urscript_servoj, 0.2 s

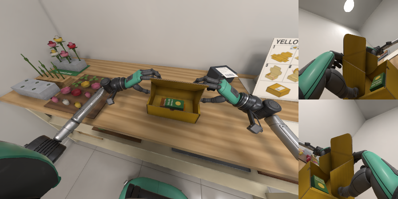R joints 26 43 -20 100 141 -51 -89, 505 -96 976, 28 84 -46, 7 46 88, 73, tips 15 3 124, 24 91 126, 6 90 125, -10 40 66, -22 39 60. L joints 26 39 -17 98 134 -56 -86, 509 98 975, 27 -84 -47, -5 48 -88, 73, tips 15 -3 124, 21 -91 126, 4 -90 125, -13 -91 122, -28 -92 108. Torso joints 223. Base. Camera 147 21 1274, 66 19 -72, 24 -97 -4
servoj([0.4567, 0.7550, -0.3560, 1.7420, 2.4553, -0.8980, -1.5487]) # right
rq_move(62) # right
set_thumb([0.015, 0.003, 0.124]) # right
set_index([0.024, 0.091, 0.126]) # right
set_middle([0.006, 0.090, 0.125]) # right
set_ring([-0.010, 0.040, 0.066]) # right
set_little([-0.022, 0.039, 0.060]) # right
servoj([0.4577, 0.6741, -0.2881, 1.7059, 2.3437, -0.9819, -1.4933]) # left
rq_move(62) # left
set_thumb([0.015, -0.003, 0.124]) # left
set_index([0.021, -0.091, 0.126]) # left
set_middle([0.004, -0.090, 0.125]) # left
set_ring([-0.013, -0.091, 0.122]) # left
set_little([-0.028, -0.092, 0.108]) # left
set_torso([0.223])
set_base([0.000, 0.000, 0.0000])

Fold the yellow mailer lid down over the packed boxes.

servoj([0.4549, 0.7485, -0.3546, 1.7358, 2.4551, -0.9089, -1.5666]) # right
rq_move(66) # right
set_thumb([0.015, 0.004, 0.124]) # right
set_index([0.024, 0.088, 0.126]) # right
set_middle([0.006, 0.091, 0.125]) # right
set_little([-0.021, 0.039, 0.060]) # right
servoj([0.4492, 0.6654, -0.2815, 1.7043, 2.3459, -0.9888, -1.5187]) # left
rq_move(64) # left
set_thumb([0.015, -0.003, 0.125]) # left
set_index([0.020, -0.091, 0.126]) # left
set_little([-0.028, -0.093, 0.108]) # left
set_base([0.000, 0.000, 0.0001])
